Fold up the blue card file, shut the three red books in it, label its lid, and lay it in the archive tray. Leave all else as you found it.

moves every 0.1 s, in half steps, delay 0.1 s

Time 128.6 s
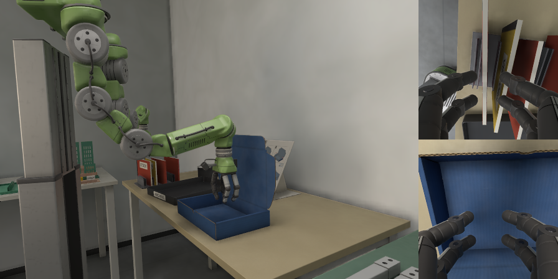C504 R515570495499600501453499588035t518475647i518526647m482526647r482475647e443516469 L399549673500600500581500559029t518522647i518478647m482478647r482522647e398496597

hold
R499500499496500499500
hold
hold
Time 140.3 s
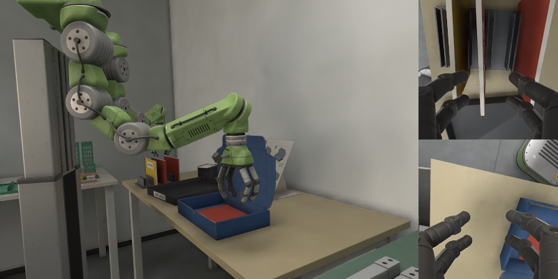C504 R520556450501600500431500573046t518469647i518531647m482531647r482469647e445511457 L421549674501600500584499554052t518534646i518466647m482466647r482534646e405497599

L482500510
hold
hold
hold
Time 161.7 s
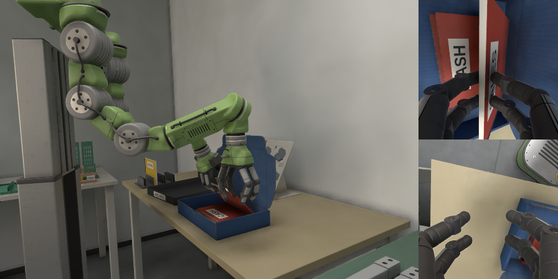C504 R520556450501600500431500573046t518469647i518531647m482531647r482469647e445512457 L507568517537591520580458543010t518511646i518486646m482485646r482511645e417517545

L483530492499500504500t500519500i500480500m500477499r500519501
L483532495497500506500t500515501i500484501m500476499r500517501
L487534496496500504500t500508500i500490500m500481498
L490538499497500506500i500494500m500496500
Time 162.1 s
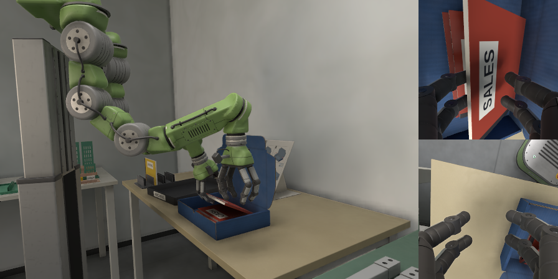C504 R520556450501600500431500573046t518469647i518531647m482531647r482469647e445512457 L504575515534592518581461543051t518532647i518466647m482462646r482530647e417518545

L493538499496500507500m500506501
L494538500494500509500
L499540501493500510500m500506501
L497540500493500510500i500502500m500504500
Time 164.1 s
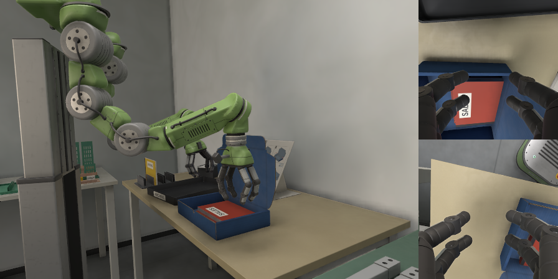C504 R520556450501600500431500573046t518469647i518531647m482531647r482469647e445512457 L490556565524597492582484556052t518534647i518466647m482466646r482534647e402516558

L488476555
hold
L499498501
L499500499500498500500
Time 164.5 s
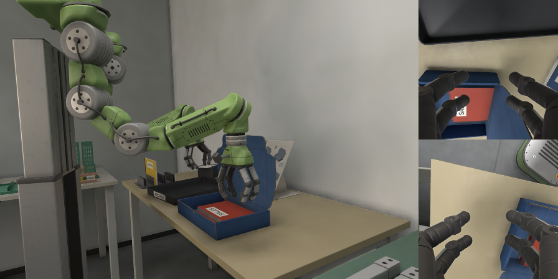C504 R520556450501600500431500573046t518469647i518531647m482531647r482469647e445512457 L488552574524596488581487556052t518534647i518466647m482466646r482534647e403515559

hold
hold
L499498501
B500494506
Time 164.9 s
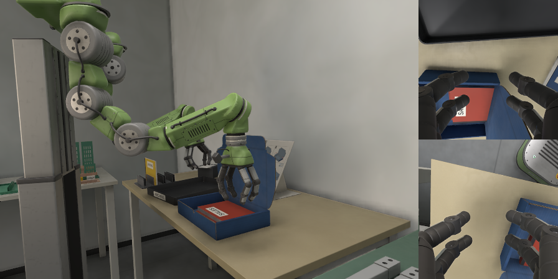C504 R520556450501600500431500573046t518469647i518531647m482531647r482469647e445512457 L488552574524596489581487557052t518534647i518466647m482466646r482534647e403515559

B499482516
B499469528
R500502489501500501500 B500458538
B500450545
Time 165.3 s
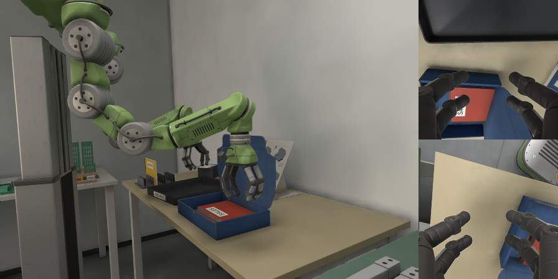C504 R525556450501600500426501567046t518469647i518531647m482531647r482469647e450512450 L484552571525596490576487563052t518534647i518466647m482466646r482534647e401515548

B500445549
B500444551
B500445550
B500449546
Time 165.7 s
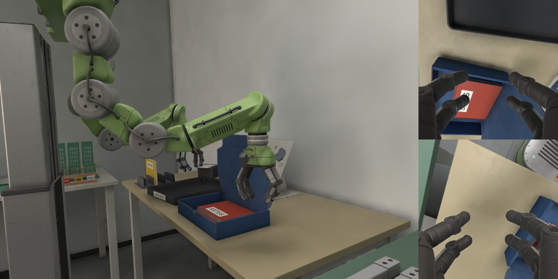C504 R537556446500600501417500555046t518469647i518531647m482531647r482469647e463511437 L478552560526596494566487574052t518534647i518466647m482466646r482534647e399515527

B500457540
B500467531
B500478520
B500490509
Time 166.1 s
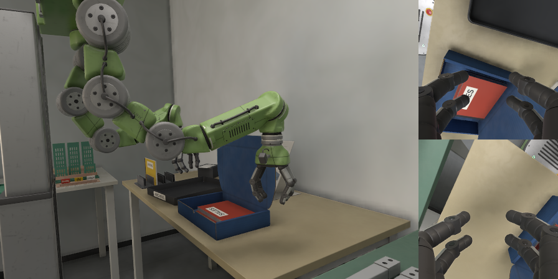C504 R546556446500600501412500547046t518469647i518531647m482531647r482469647e472511429 L475552554526596497558487580052t518534647i518466647m482466646r482534647e400515513

hold
hold
hold
hold
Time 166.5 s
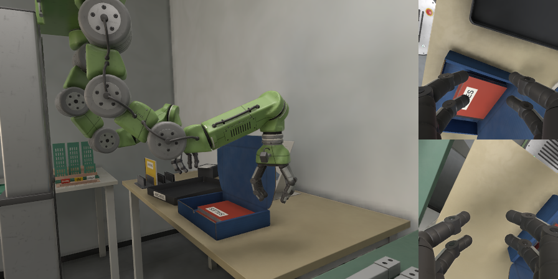C504 R545556448500600500412500547046t518469647i518531647m482531647r482469647e472511429 L474552555526596497558487580052t518534647i518466647m482466646r482534647e399515512

hold
R500500494
hold
hold
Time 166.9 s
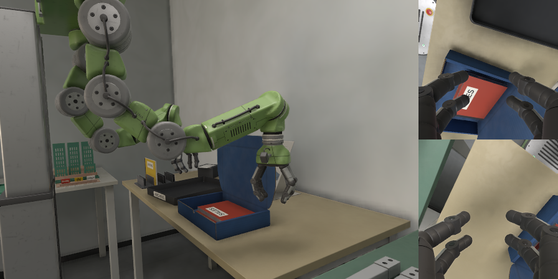C504 R545556447500600500412500547046t518469647i518531647m482531647r482469647e472511429 L475552554526596497558487580052t518534647i518466647m482466646r482534647e399515512

hold
R489490537506502491500 L519496512500478500500
R484482571508506483500 L543492522500454500500
R481478585511506480500 L553490526500446500500
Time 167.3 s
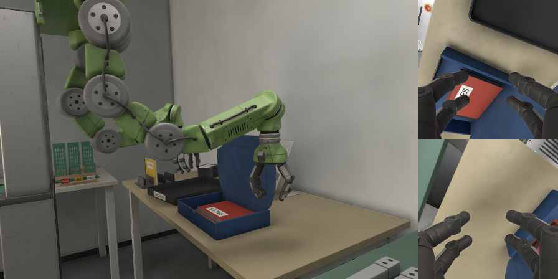C504 R544554455506600503413504549046t518469647i518531647m482531647r482469647e469513430 L480551557526597501544487589052t518534647i518466647m482466646r482534647e403515515

R481478585511506480500 L553492529500446500500
R480480584512506481500 L553492529500446500500
R483480578512504481500 L548490525500450500500
R488488547508502489500 L528492514501468499500
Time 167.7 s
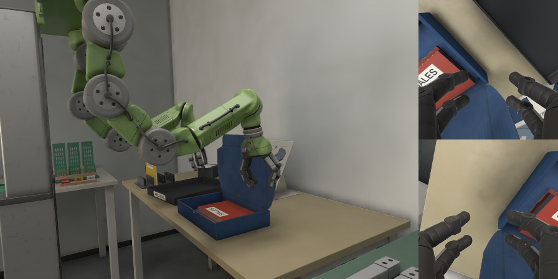C504 R541550473521597511416512553046t518469647i518531647m482531647r482469647e463516433 L491550563523597511506488599052t518534647i518466647m482466646r482534647e414514520

R495494514504502496500 L509496503
hold
R497498497
hold
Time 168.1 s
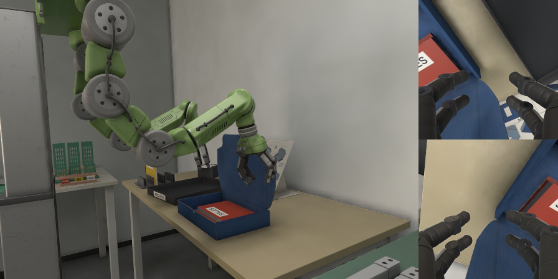C504 R540549475523597512417513554046t518469647i518531647m482531647r482469647e462517433 L492549564523596513501487599052t518534647i518466647m482466646r482534647e414514520

hold
R500500497
R500500497 L499500499
hold
R499500499
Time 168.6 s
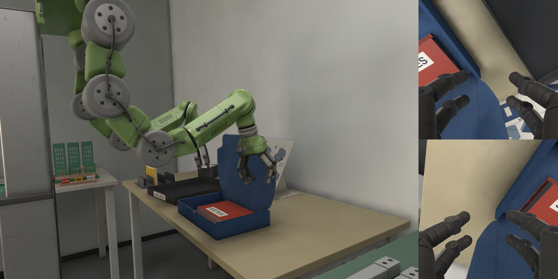C504 R540550475523597512417513554046t518469647i518531647m482531647r482469647e462517433 L492550564523596512501487599052t518534647i518466647m482466646r482534647e414514520

hold
L499498499
R513498504500496500500 L513498507499504501500t500499500i500502500m500501500r500498500
R540496516497490500500 L537496519500508503500t500493499i500511498m500510498r500489498
R554498528496488501500 L554498528501510504500t500498500i500502500m500502500r500498500
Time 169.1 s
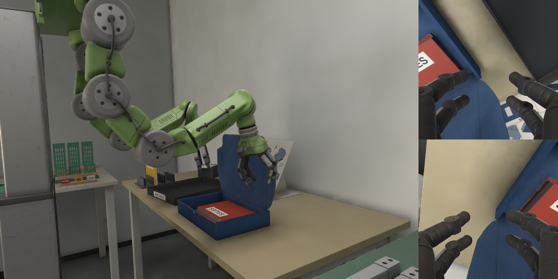C504 R542549476523597513415513552046t518469647i518531647m482531647r482469647e466515435 L494550565523597512503487599051t518534647i518467647m482466646r482533647e419513522

R554500533497490500500 L560500525503510503500t500494499i500509498m500508499r500491498
R532500542 L552500504t500501501i500497501m500498501r500503501
R495498551501504499500 L541496467499496499500m500498501
R471494544507528501500 L521492450494472494500
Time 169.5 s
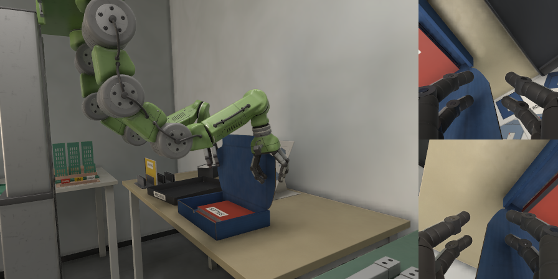C504 R551550486521597512413513548046t518469647i518531647m482531647r482469647e474512441 L508550566521597511508487599043t518530647i518472646m482471646r482529646e428510525

R468492527514558505500 L505492458487442490500
R470494513517572508500 L495494470484428490500m500499500
R475496506514568508500 L493494476484432490500
R477494509514564508500 L495494476486436492500
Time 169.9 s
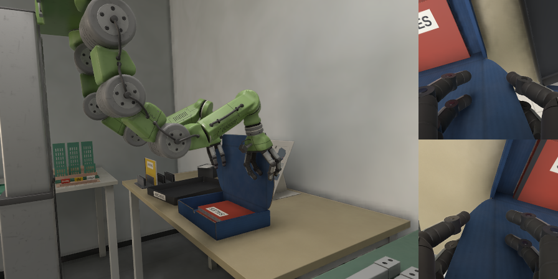C504 R546549490522597512439504579046t518469647i518531647m482531647r482468647e471513442 L508549559521597512467496594046t518531647i518470647m482469647r482532647e427511523

R475494514514562508500r500502500 L497494472486438492500
R471494516511548506500r500504500 L497494466489450494500
R465494519507526501500m500503500 L497496460493474496500m500497500r500497499
R462496522503504500500r500506499 L498496456499496499500
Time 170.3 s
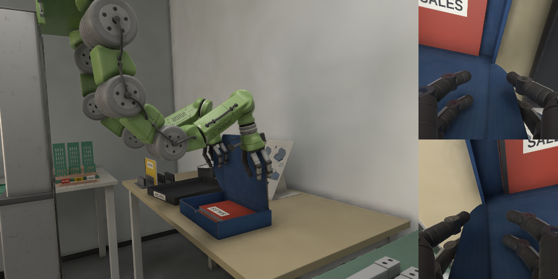C504 R541548493522597511473495596046t518469647i518531647m482528646r482465647e468515442 L508548554521597512434505575046t518531647i518470647m482473646r482535647e425513520

R464498526497486500500m500505500 L502498455501512501500m500495501r500493499
R472500529496478499500m500502500r500512498 L509498459503522503500r500489499
R481500531496476499500r500514498 L517500466504526501500m500500501r500486498
R479498513497482497500m500499500r500516497 L498500476504518501500m500501500r500484498
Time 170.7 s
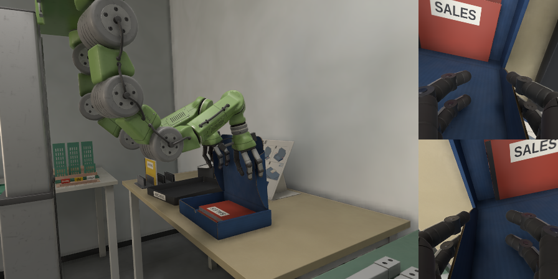C504 R534548498522597511465497594046t518469647i518531647m482532646r482461647e466515444 L509548545521597512441503581046t518531647i518470647m482468647r482540647e426513517

R469498475500494500500r500516497 L460498486500504500500r500483498
R470496445501504501500r500516497 L438496504497494500500r500483497
R489494434504512501500r500512498 L437496528496488499500r500487498
R504496445504512501500r500502500 L457498533497488497500r500496499
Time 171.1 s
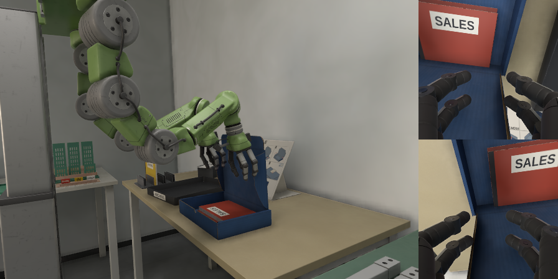C504 R530548492522597512464497593046t518469647i518531647m482531646r482476645e461517437 L501548545522597511442504581046t518531647i518470647m482469647r482525645e417515516

R507500473r500494502 L482500519r500506502
Rr500491502 Lr500509502
R501502501497500500500
hold
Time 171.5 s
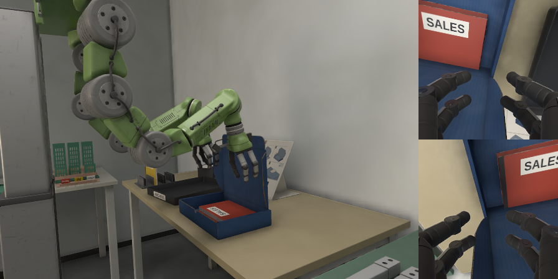C504 R531548487522597512468495594046t518469647i518531647m482531646r482472646e461517436 L497548549522597511438505579046t518531647i518470647m482469647r482528647e416516517

hold
hold
R497496497
R497496497 L497496497
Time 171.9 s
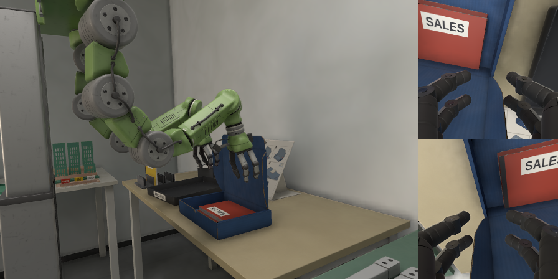C504 R531548487522597511468496595046t518469647i518531647m482531646r482470646e461517436 L497548548522597511439505579046t518531647i518470647m482469647r482530647e416516517

hold
hold
hold
hold
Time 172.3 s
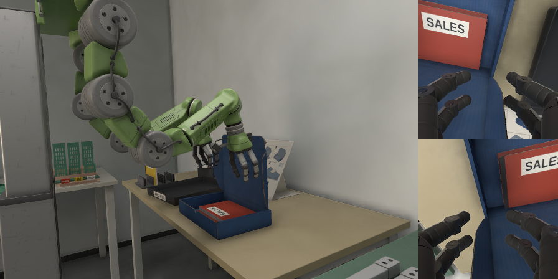C504 R531548487522597511467496594046t518469647i518531647m482531646r482470646e460517436 L497548548522597511439505579046t518531647i518470647m482469647r482530647e416515516

R516492463501510504500 L478494537497490503500
R537488427500520508500 L459488577494482506500
R547486415500522508500 L453486588493480507500
R548486422500522508500 L460486584493478507500
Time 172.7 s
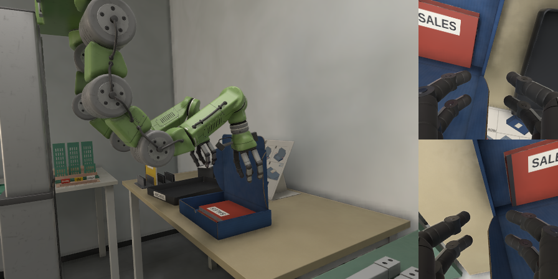C504 R536546477519598510477495597046t518469647i518531647m482531646r482470646e464516434 L492546559519598510432506573046t518531647i518470647m482469647r482530647e417514521

R557482450499524513500 L490482577492476509500
R570476482496524516500 L524476570492476511500
R578474520495522514500 L559474554492478511500
R576474546493518513500 L581476537492480511500
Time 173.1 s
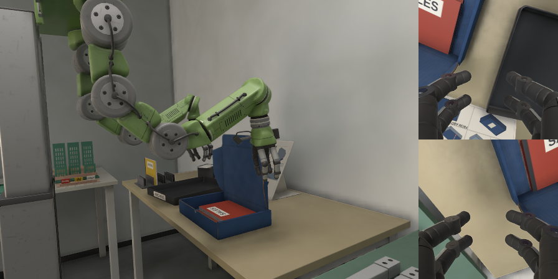C504 R549542468510599506494494600046t518469647i518531647m482531646r482470646e480508438 L492542575510599506420505560046t518531647i518470647m482469647r482530647e429506532

R563476561494516511500 L585476519494484511500
R543478567496514510500 L579478499494486511500
R511486566496508507500 L563486472496492507500
R482492567497502506500 L546490450496498504500
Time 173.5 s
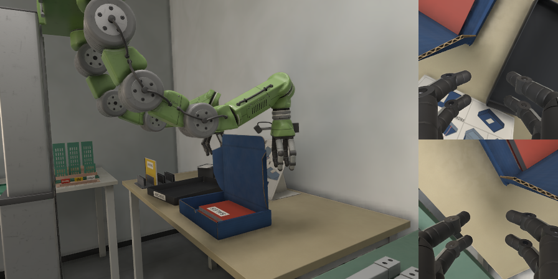C504 R562538482501600501506499600046t518469647i518531647m482531646r482470646e494496449 L510538578500600501413500550046t518531647i518470647m482469647r482530647e446494538

R470496565499500504500 L537496439497500503500
R467496560497500503500 L533496440499500504500
R462498536 L509500450
R459500510500502500500 L487502462499498499500
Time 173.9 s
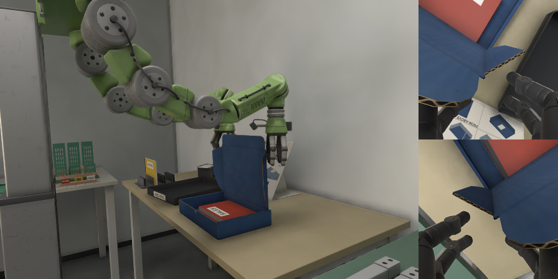C504 R556538495498600498506502600046t518469647i518531647m482531646r482470646e493494455 L518538566496600499413497549046t518531647i518470647m482469647r482530647e451492534

R459502499503508500500 L476502465500492497500
R456504496501514499500 L473502465501486499500
R446510487504514496500 L458510462503486494500
R437516475507510493500 L444516463501490490500t500497499
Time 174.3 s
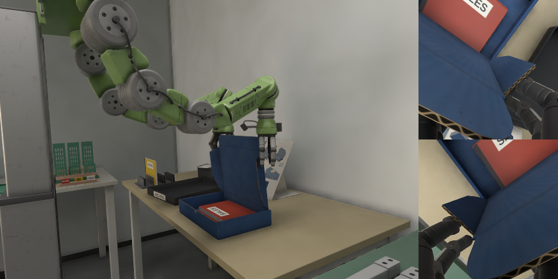C504 R546539494500600500514500599049t518466647i518531647m482531646r482470646e485501452 L512539558499600500409499542048t518533647i518470647m482469647r482530647e444499529

R433524468513508490500t500504499 L437524461500492483500t501497499
R436530465517506488500 L436530465500494480500t501496499
R440536467520502488500t501505499 L439536468500498477500t501496499
R446542470522500488500 L444540471498500476500
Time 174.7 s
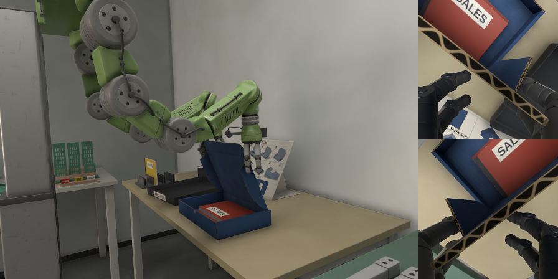C504 R535544489508599510517489598048t518467647i518531647m482531646r482470646e469514441 L501544551512599501409510539047t518533647i518470647m482469647r482530647e425512522

R450548471524498487500t501505500 L449548472498502473500t501496499
R453550474524498487500 L452552475498502473500
R457556475522500488500 L457556478497500475500
R464556479520502488500t501505499 L464554482497500477500
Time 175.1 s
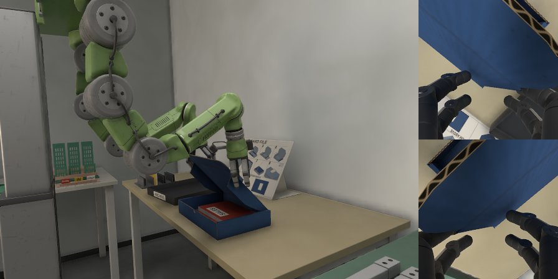C504 R525554483517595526514471595047t518469647i518531647m482531646r482470646e451523427 L491554546530595500413528541046t519531646i518470647m482469647r482530647e404522513

R479534490513502493500 L479534488
L491514494500498494500t500497500
R499504501
Rt500503500 L501502499
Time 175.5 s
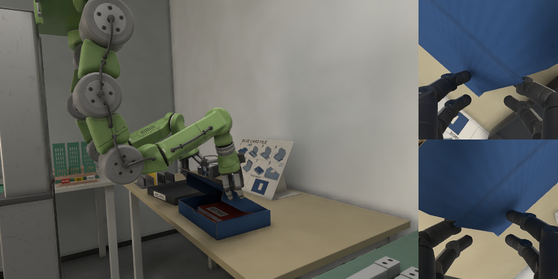C504 R521560481521592533513464592046t519470646i518531647m482531646r482470646e444525423 L487560544538592500415535540045t519531646i518470647m482469647r482530647e397523510

Rt499500500i500502500m500502500r500497500 L501496501499502501500t500500501i500497500m500498500r500503500
R497502497t499493500i500508500m500508500r500491500 L497478514501510504500t499507501i500491500m500492500r500509500
R497504492t500485500i500513500m500513500r500486500 L493460527504520510500t499514500i500486500m500487500r500514500
R496504490t500478499i500518499m500517500r500483500 L497454514509540517500t500520500i500482500m500483500r500518500
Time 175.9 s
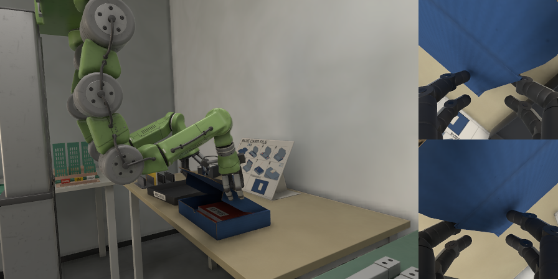C504 R521560480521592533513464592053t518466647i518535647m482535646r482465647e444525423 L486557546536593498417532545054t518534647i518465647m482465647r482535647e401522513

R497502492t500476499i500522499m500519500r500481500 L506456491512558522500t500519500i500481500m500481500r500519500
R498502493t500481500i500526498m500519500r500481500 L508460477513566524500t500518500i500481500m500481500r500519500
R498502493t500486501i500529497m500519500r500481500e500502500 L511464472513568524500t500518499i500482499m500481499r500518499e548454514
R498502493t500486501i500529495m500519500r500481500e499498499 L511468469512568522500e528470505
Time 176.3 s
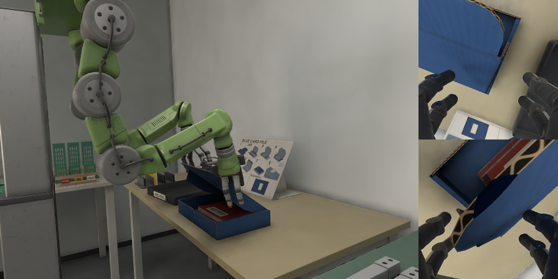C504 R521561479521592533514464592107t518439646i518562646m482557647r482443647e443525422 L487548545519598495440515578100t518558647i518443647m482443647r482557647e412515517

R498502493t500489500i500523494m500514499r500486499 L511470469512568520500
R496500493i500508498 L515474467512570517500i500497500r500503500
R496500493i500492504r500498500 L514478463510572513500t500499500i500498500
R498500493i500487506m500501500 L514482460507572507500i500498500
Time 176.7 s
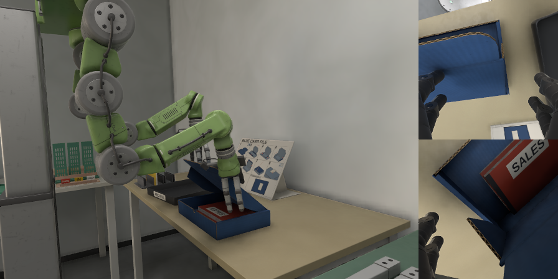C504 R521562478521592533514464592126t518426647i518587641m482573646r482427646e442524422 L490542538503600499485502599119t518568646i518434647m482433646r482567646e420507516

R498500493i500489504e501502501 L515486459506572503500e503446486
R496502493 L515492459504574501500i500498500
R496502493 L519494457504574499500
R497500494 L519494457503572497500i500497499
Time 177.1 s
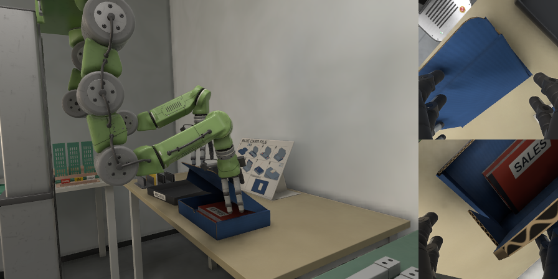C504 R520562476521592533513464592126t518426647i518574646m482574646r482426647e441525421 L494540529500600502539498592117t518567646i518434647m482433646r482567647e421499513

R500500494 L519494457501572496500
R498502493 L519494457503572497500i500496499
R496502493 L515498459503568497500
R497500494 L494520466504542493500
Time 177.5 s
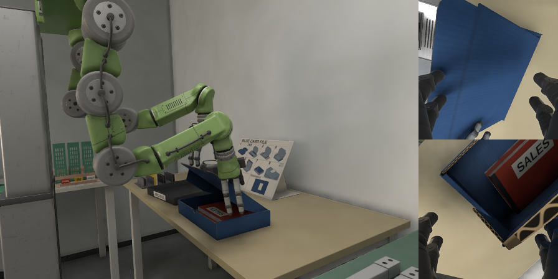C504 R520563475521592533514464592126t518426647i518574646m482574646r482426647e440525421 L499539520503600503581496558119t518567646i518432647m482433646r482567647e422497511

R500500497499498501500 L471546475506514489500
R519494515486490506500 L464552482505500486500
R539486538475484512500 L469548486505498486500
R549484550468480516500 L476546490506500489500i500501500
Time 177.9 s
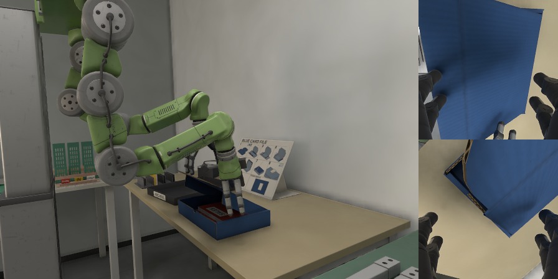C504 R523562476517595528510471595126t518426647i518574646m482574646r482426647e450524427 L494547515512599507587487548120t518567646i518431646m482433646r482567647e411505509

R552486553468480516500 L480548492506500489500
R553488557472476512500 L481548490506500489500
R550492566477472506500 L481550490504500490500
R541506573490470499500 L481546490504500490500i500502500
